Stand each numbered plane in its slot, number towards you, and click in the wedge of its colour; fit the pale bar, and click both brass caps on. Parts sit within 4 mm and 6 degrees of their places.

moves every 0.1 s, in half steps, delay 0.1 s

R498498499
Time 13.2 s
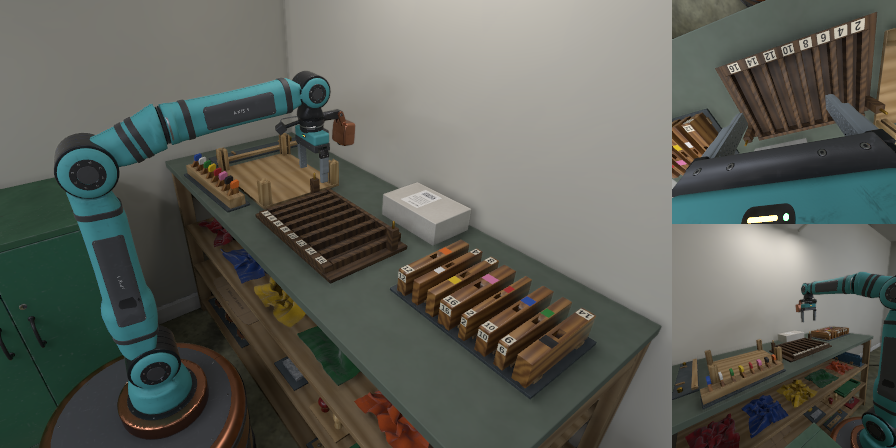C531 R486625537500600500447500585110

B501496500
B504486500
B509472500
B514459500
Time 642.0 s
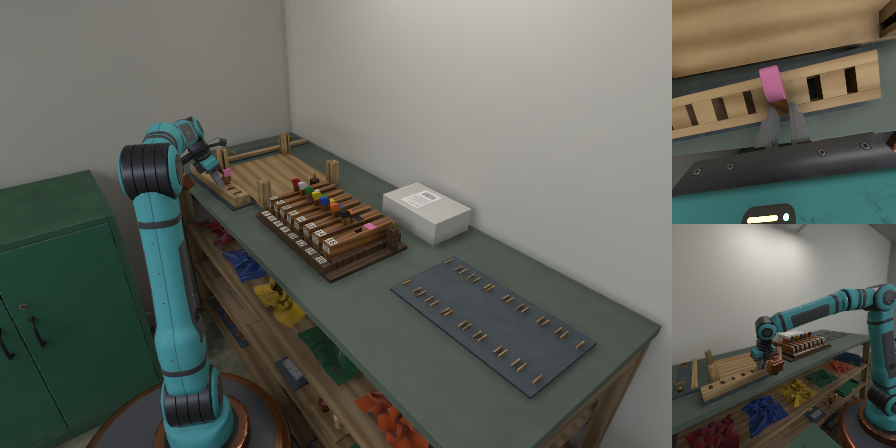C531 R395671618528593522563500422015

R503526503508502492500
R503526503508502492500
hold
hold
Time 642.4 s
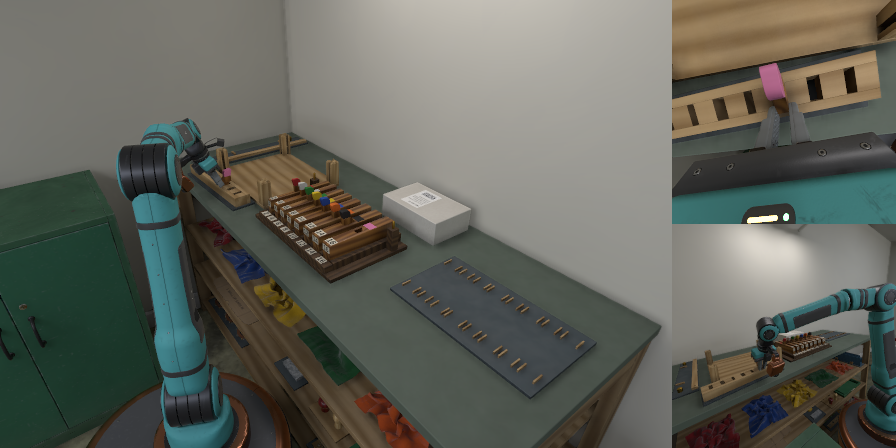C531 R395671618532591525562500422015

R505528504501500498500
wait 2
R502512501491500511510
R500500500482500523507
R500498500474500535500
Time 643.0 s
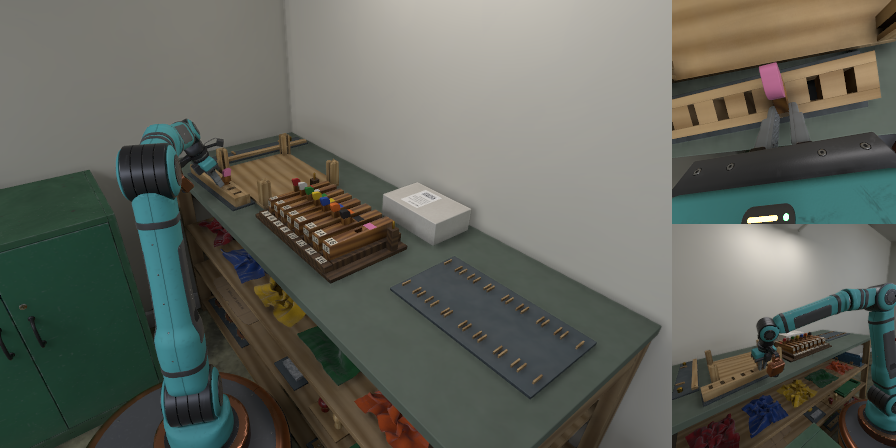C531 R395671618531592525562500422018

R500498500472500536500
R501498498472500536500
R499496497473500532500
R499496497482500523500
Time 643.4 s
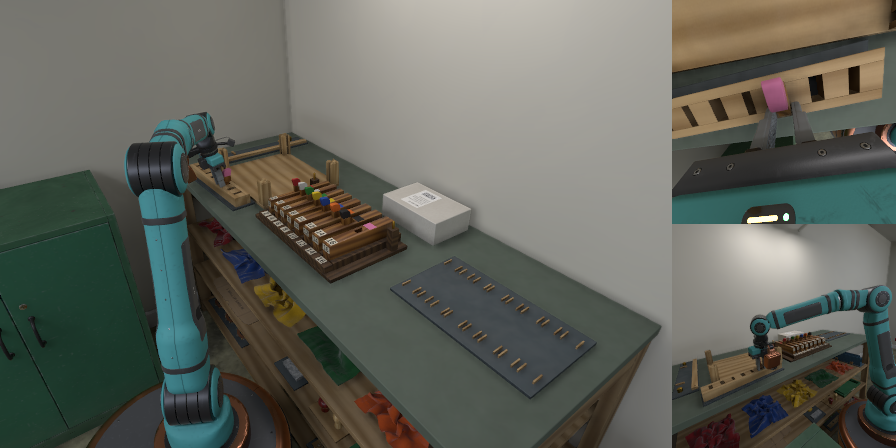C531 R395672618511599508563500422022

hold
R498496495498500504500
hold
hold
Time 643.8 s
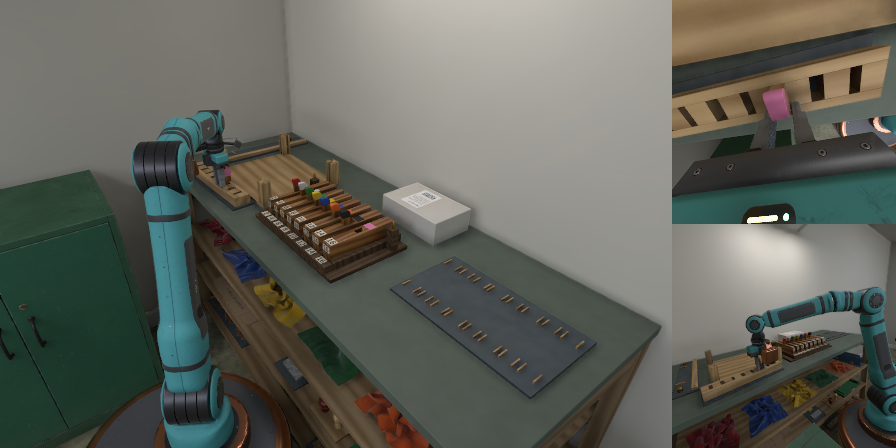C531 R395672618501600500563500422022

hold
R501516498
R501530498
R501530498501500498500
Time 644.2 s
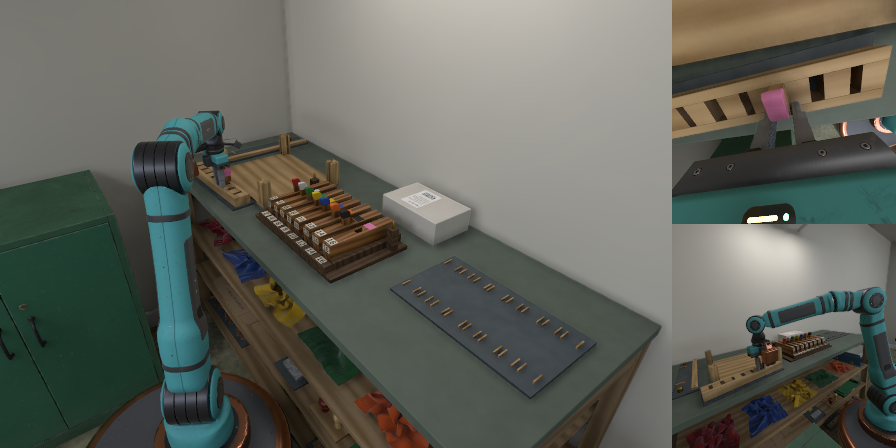C531 R395672618501600501563500422022

R501530498502500496478
R501530498505500493500
R500530500505500493500
R500530500506500492500
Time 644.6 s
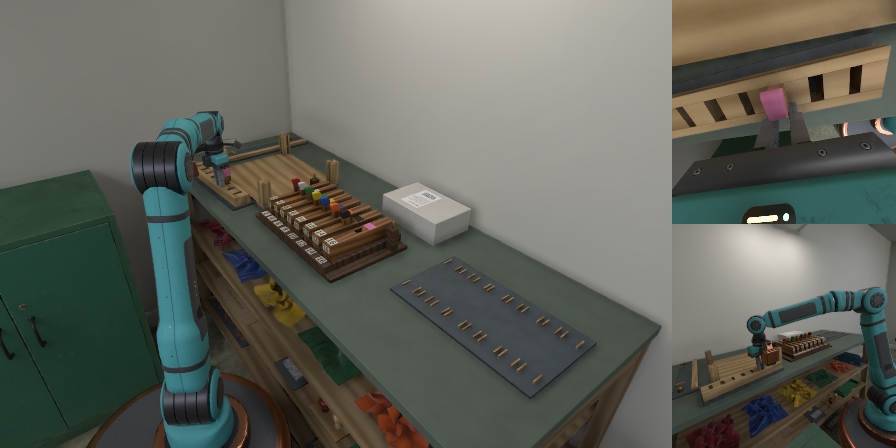C531 R395672618502600502563500422015

R500530500506500492500
R500530500507500490500
R500528500508500491500
R502528501508500491500
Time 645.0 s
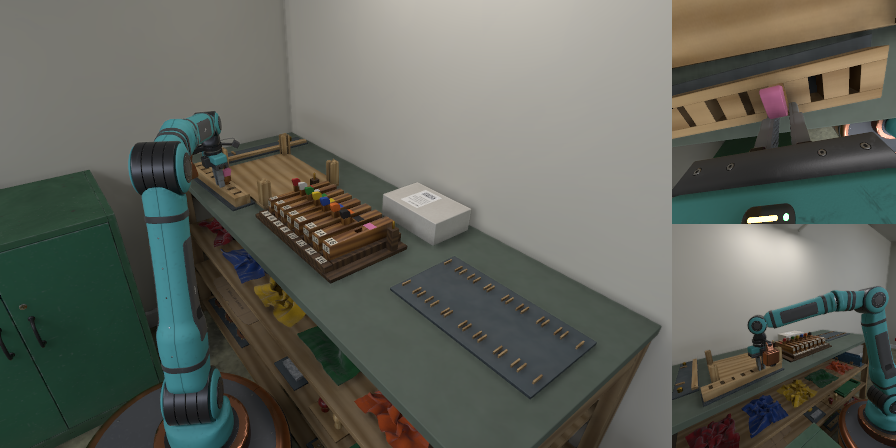C531 R395672618506600504563500422015

R502528501507500490500
R502528501507500490500
R502528501507500490500
R502528501508500491500
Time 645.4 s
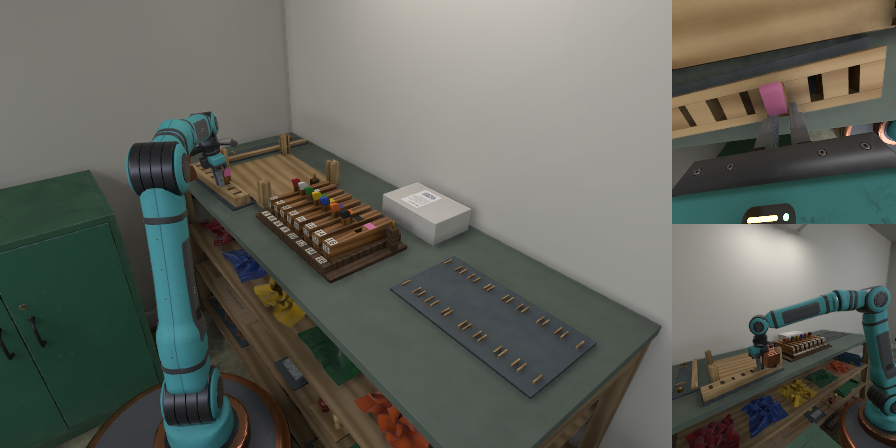C531 R395672618510599508563500422015

R502528501508502491500
R502528501508502491500
R502528501507502490500
R502528501506500492500
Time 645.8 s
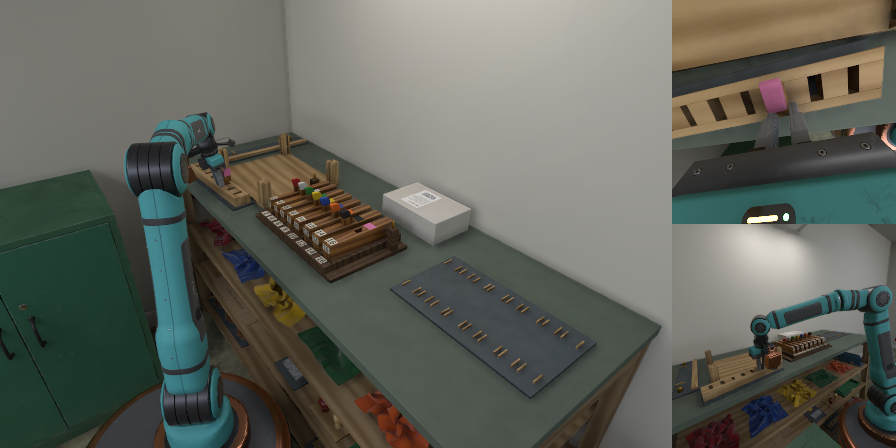C531 R395672618514598511563500422015

R502528501506500492500
R502528501508500492500
R502528501508502491500
R504528502508502491500
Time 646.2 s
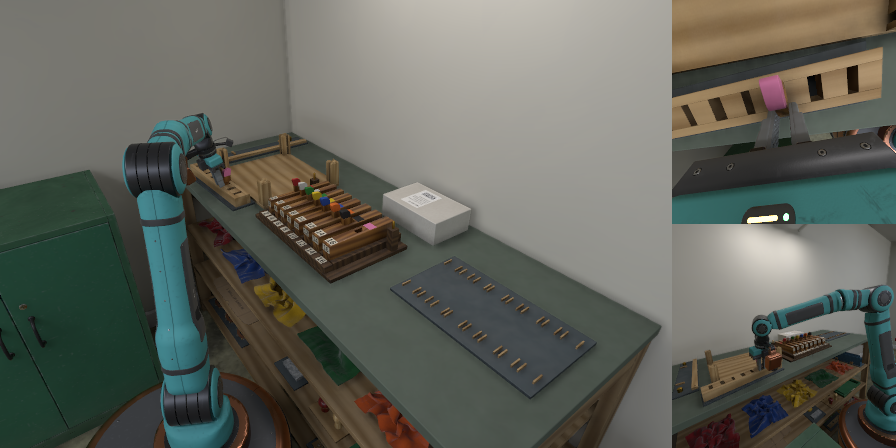C531 R395672618517598514563500422015

R504528502507502490500
R503528503506500492500
R503528503506500492500
R503528503506500492500
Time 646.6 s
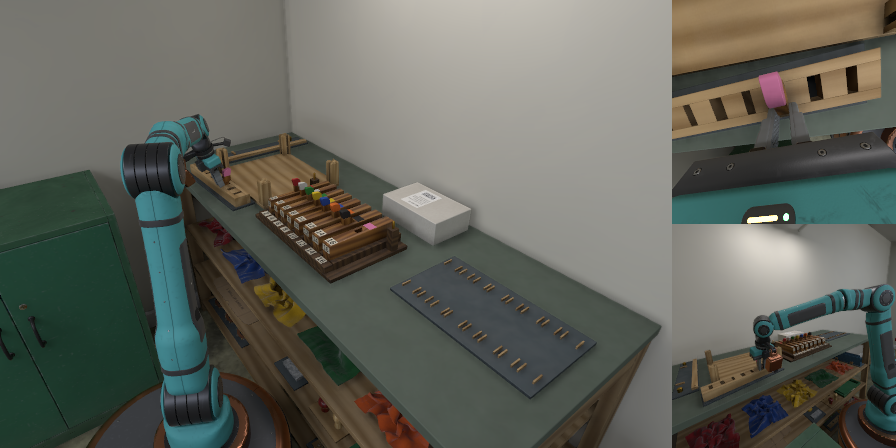C531 R395672618521596517563500422015

R503528503508502492500
R503528503508502491500
hold
R503528503506500492500
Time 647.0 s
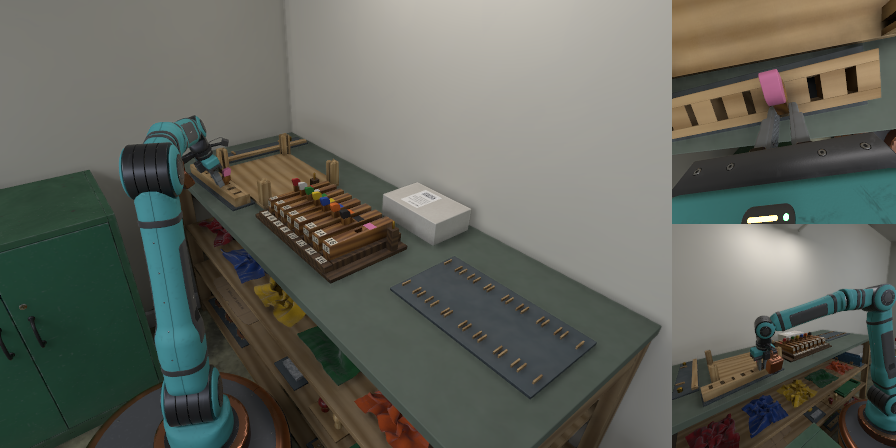C531 R395671618525595520562500422016

R503526503506500492500
R503526503507500490500
R503526503508500492500
R503526503508500492500
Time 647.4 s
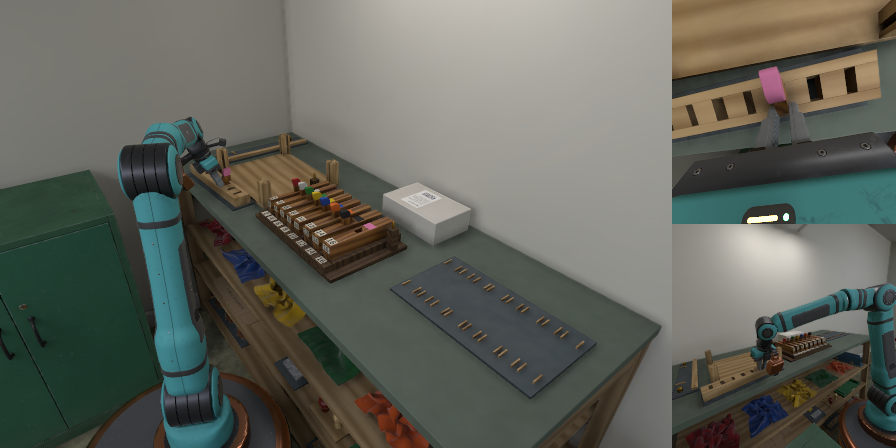C531 R395671618529593523562500422015

R503526503506500492500
hold
hold
hold
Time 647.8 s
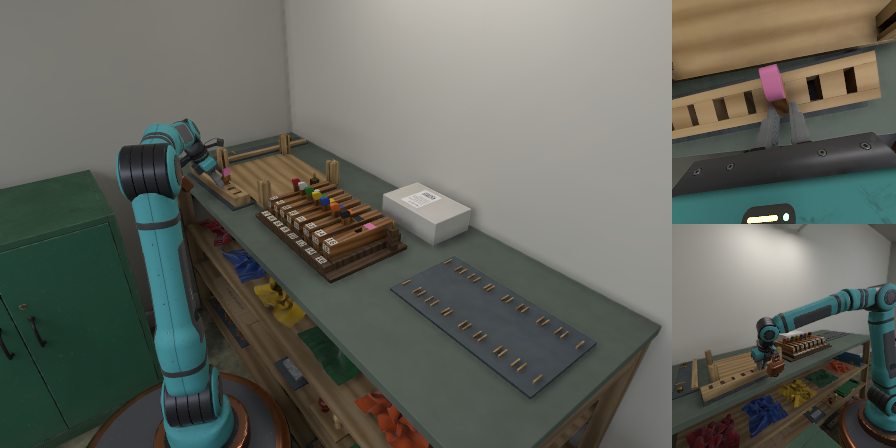C531 R395671618532591525562500422015

R504512502491500511510
R500500500482500523507
R500498500473500532500
R498498499472500536500
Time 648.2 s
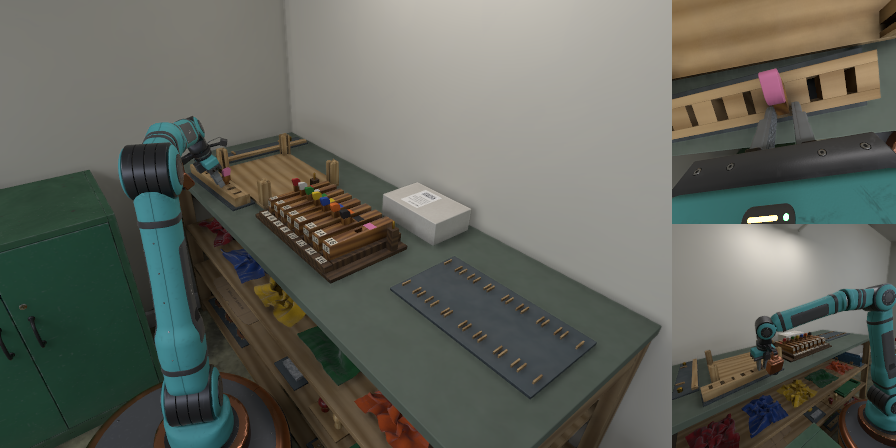C531 R395671618525595519562500422022

R502498496472500536500
R500496496474500535500
R499496497482500523500
hold
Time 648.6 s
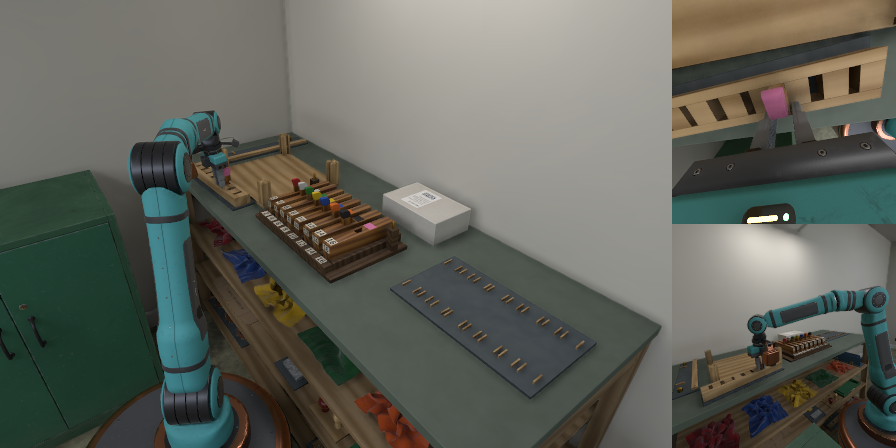C531 R395672618504600503563500422022

hold
R500496496
hold
hold
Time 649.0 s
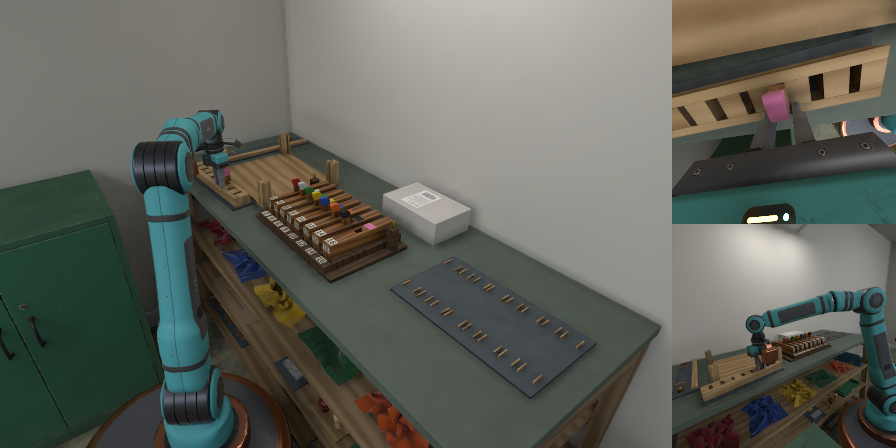C531 R395672618501600500563499422022

hold
R501516498
R501530498
R503530499503500499500
R503530499503500497478
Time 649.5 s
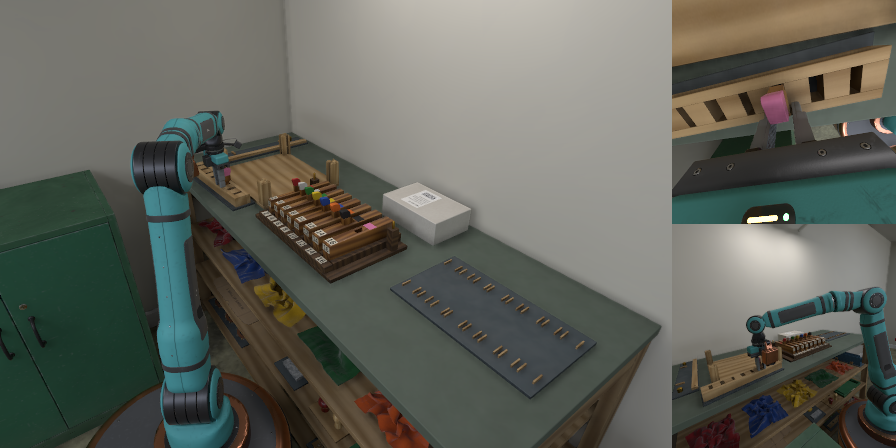C531 R395672618501600501563500422022

R503530499504500495500
R500530500505500493500
R499530502506502492500
R500530500508502492500
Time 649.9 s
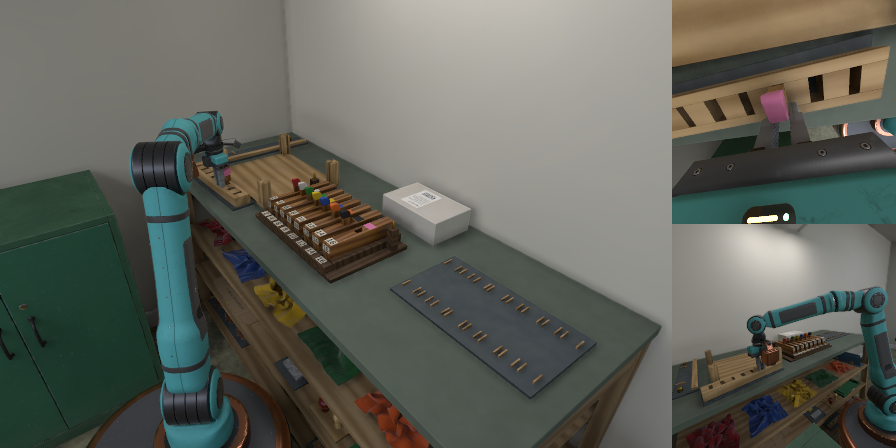C531 R395672618503600502563500422016

R502530501508502491500
R502528501508502491500
R502528501507502490500
R502528501508502491500
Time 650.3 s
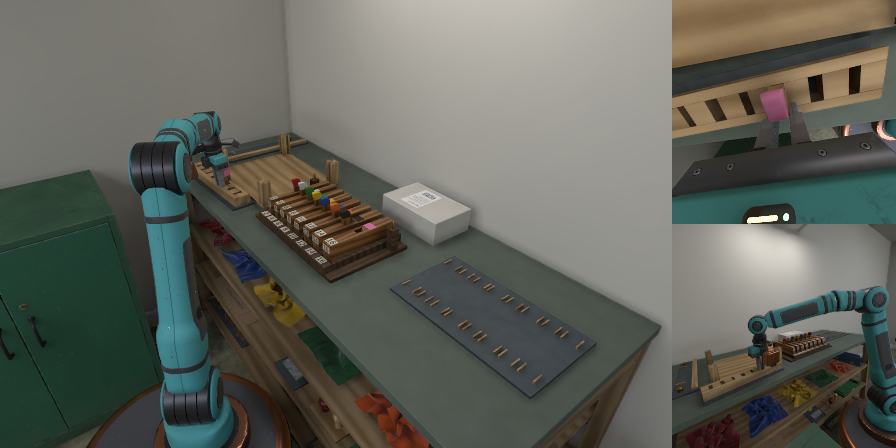C531 R395672618506600505563500422016

R502528501509502489500
R502528501509502489500
R502528501509502489500
R501528503508502491500
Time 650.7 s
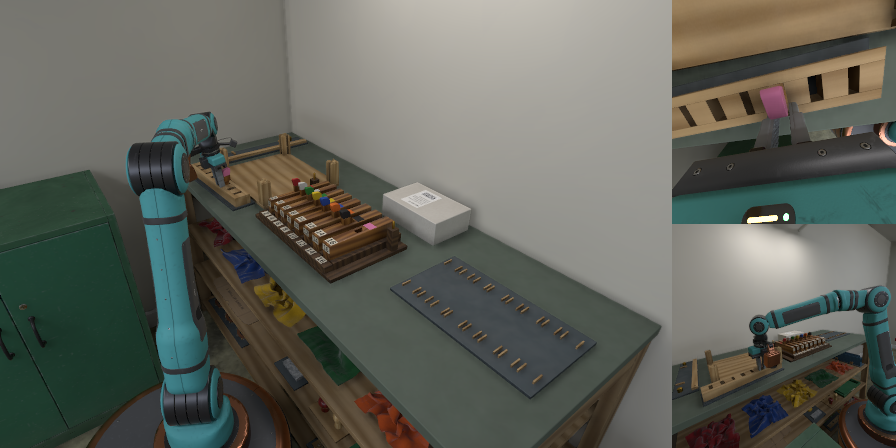C531 R395672618511599509563500422016

R501528503506502492500
R503528503506502492500
R503528503508502492500
R504528502508502491500
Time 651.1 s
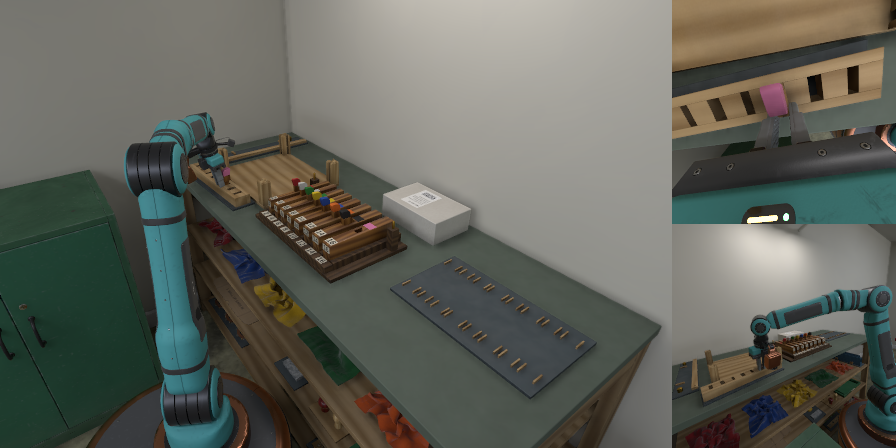C531 R395672618514598511563500422016

R503528503508502491500
R503528503508500491500
R503528503507500490500
R503528503507500490500
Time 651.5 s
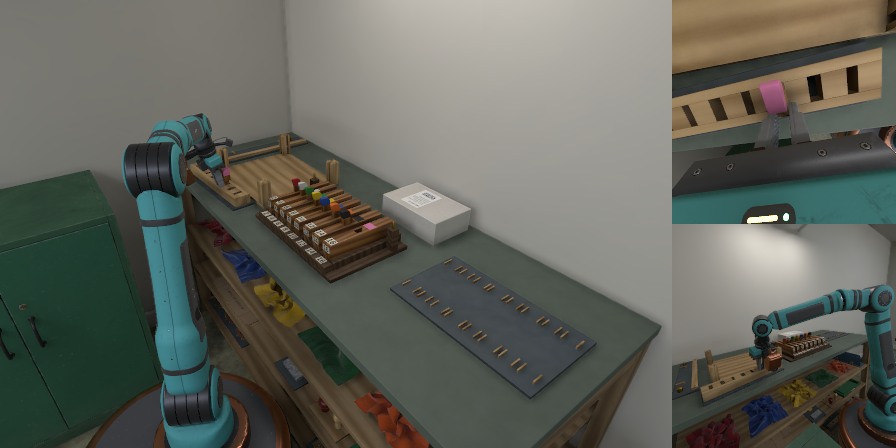C531 R395672618518597515563500422016

R503528503506502492500
R503528503508502492500
R503528503508500492500
R503528503508500491500
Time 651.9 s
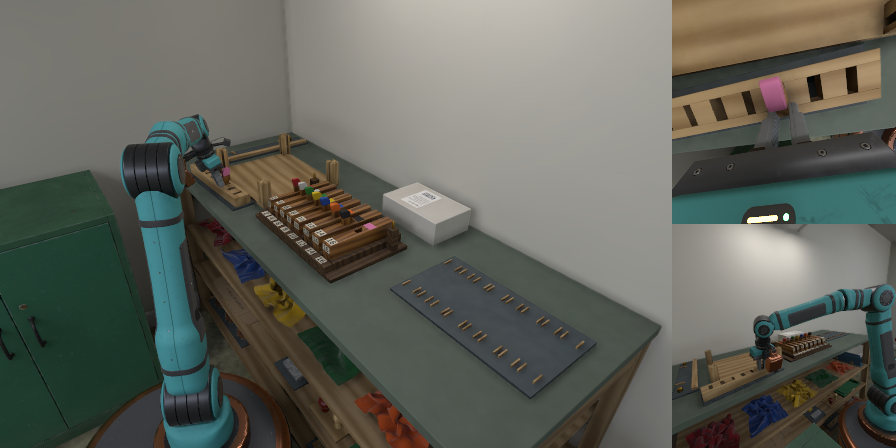C531 R395672618522596518562500422016

R505528504507500490500
R505528504506500492500
R505528504506500492500
R505526504506500492500
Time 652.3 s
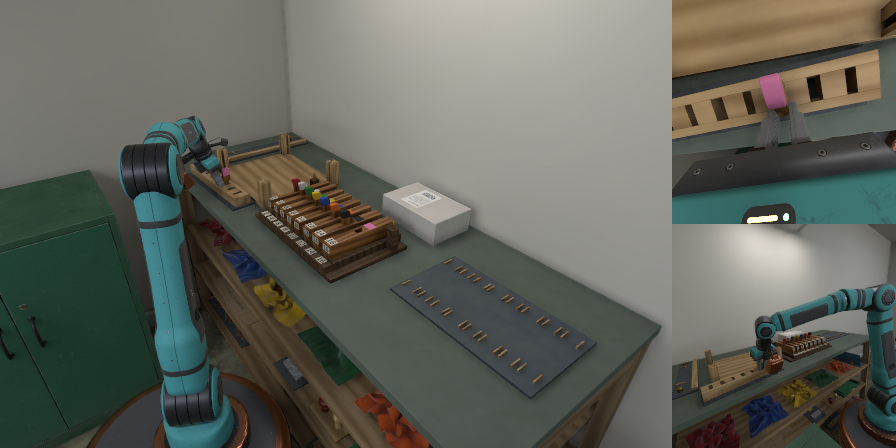C531 R395671618526594521563500422015

R505526504508500492500
R505526504508500492500
R505526504508502492500
R505526504506502492500
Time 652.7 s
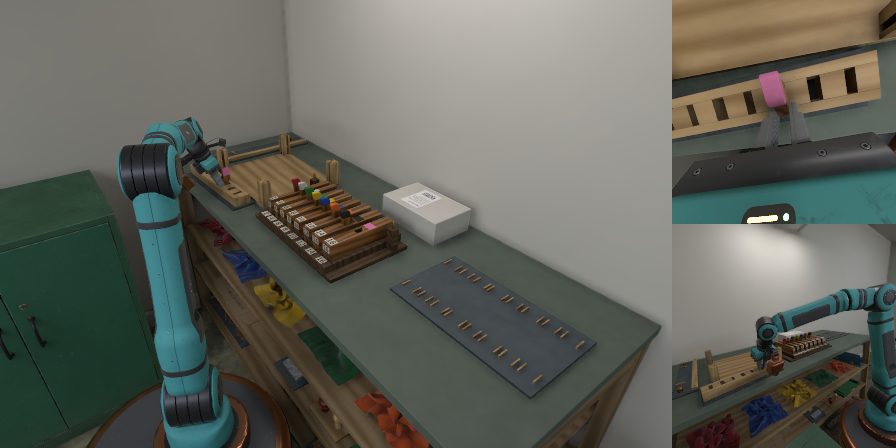C531 R395671618529593524563500422015

R505526504505500493500
hold
hold
hold
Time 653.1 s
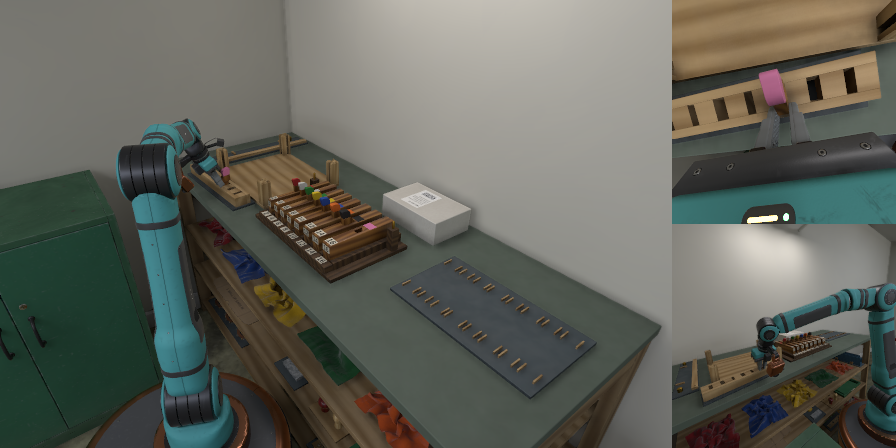C531 R395671618532591526563500422015

R504512502492502509510
R502500501482502523507
R503498499473500532500
R502498496472500536500
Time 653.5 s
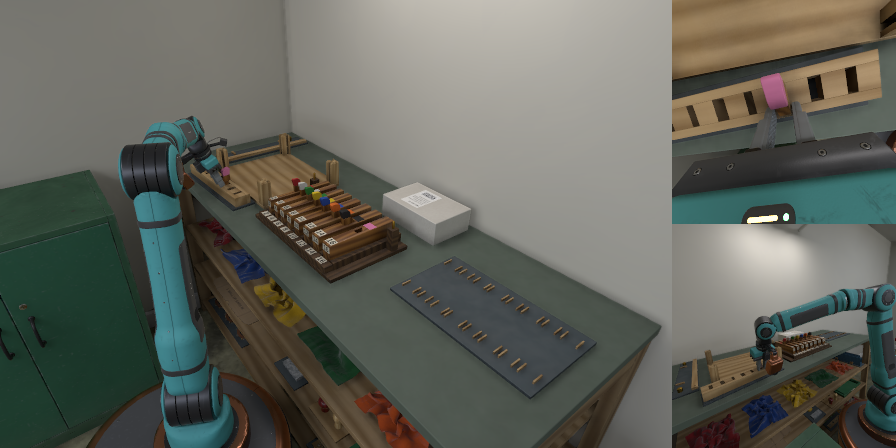C531 R395671619525595519562500422022

R500498496472500536500
R499496497474500535500
R499496497484500523500
R499496497491500511500
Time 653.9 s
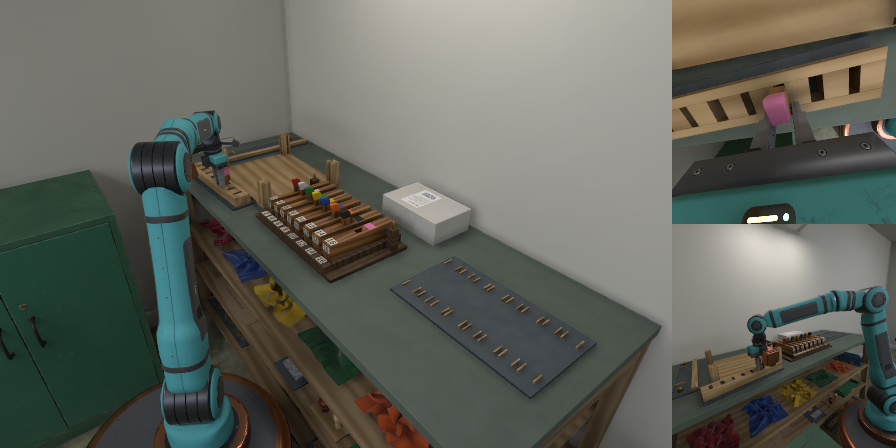C531 R395672619503600503562500422022

R497496497
hold
hold
hold
R499516497
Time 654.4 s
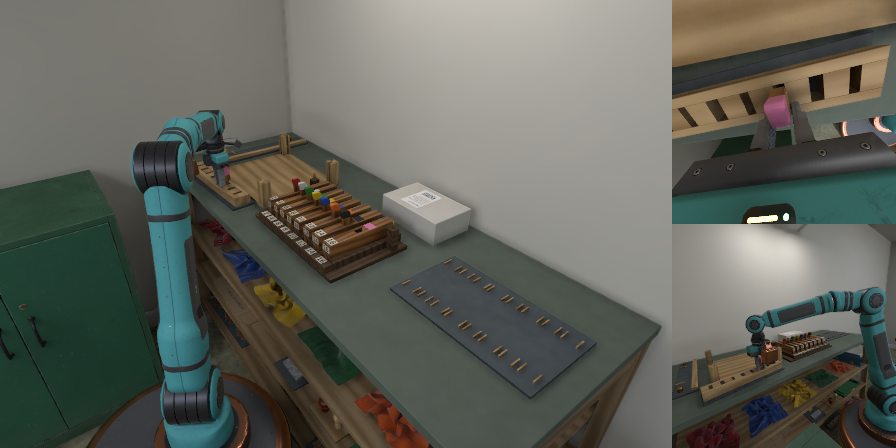C531 R395672618501600500562500422022

R499530497
R501530498503500499500
R501530498503500497478
R501530498505500493500
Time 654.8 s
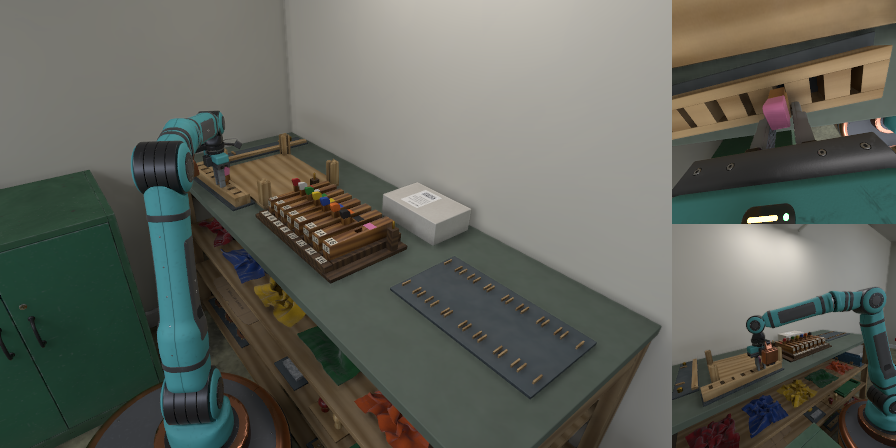C531 R395672618501600501562500422022

R499530502505500493500
R500530500505500493500
R500530500508500492500
R500530500508500491500
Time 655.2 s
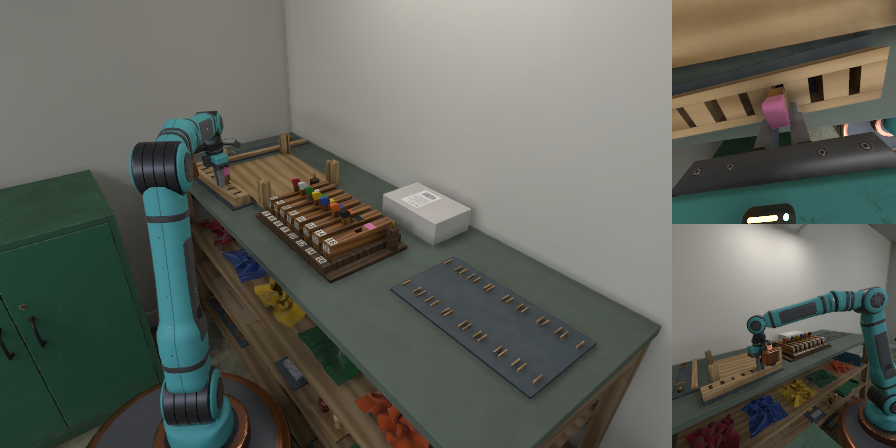C531 R395672618503600503563500422016

R500528500508500491500
R500528500507500490500
R500528500508500491500
R500528500508500491500
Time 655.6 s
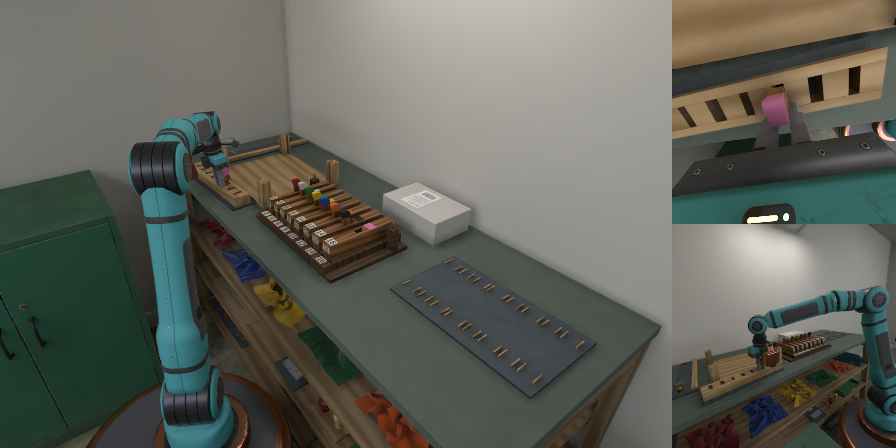C531 R395672618507600505563500422016

R500528500508500491500
R502528501508500491500
R502528501508502491500
R502528501508502491500
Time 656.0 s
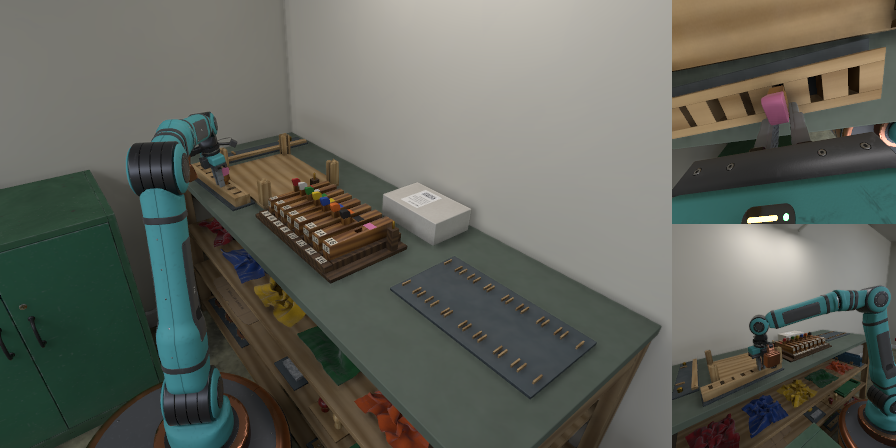C531 R395672618510599508563500422016

R502528501508502491500
R502528501508500491500
R502528501508500491500
R502528501508500491500
